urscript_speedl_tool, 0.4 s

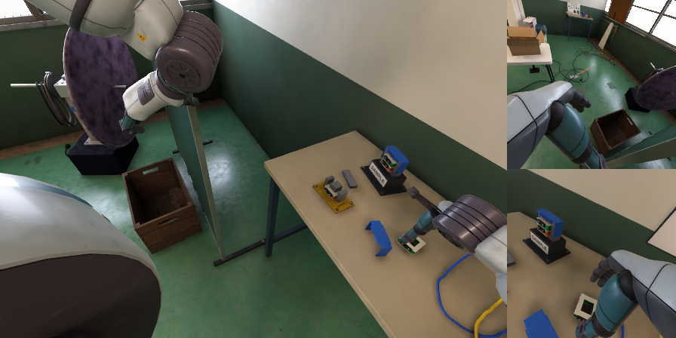R 471 601 344, -9 98 15, 86 0 51, 87, tips 21 4 153, 30 111 155, 6 111 155. L -212 309 490, -2 75 66, 93 -23 29, 119, tips 21 13 152, 30 -130 154, 6 -130 154. Base. Camera 685, 0 72 70, 100 0 0

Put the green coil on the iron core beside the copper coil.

speedl(in_tool([-0.058, 0.013, 0.040, 0.01, 0.13, -0.03]), a=5) # right
rq_move(69) # right
set_thumb([0.000, 0.000, 0.000]) # right
set_index([0.000, 0.000, 0.000]) # right
set_middle([0.000, 0.000, 0.000]) # right
speedl(in_tool([0.000, 0.000, 0.000, 0.00, 0.00, 0.00]), a=5) # left
rq_move(0) # left
set_thumb([0.000, 0.000, 0.000]) # left
set_index([0.000, 0.000, 0.000]) # left
set_middle([0.000, 0.000, 0.000]) # left
set_base([0.000, 0.000, 0.000])
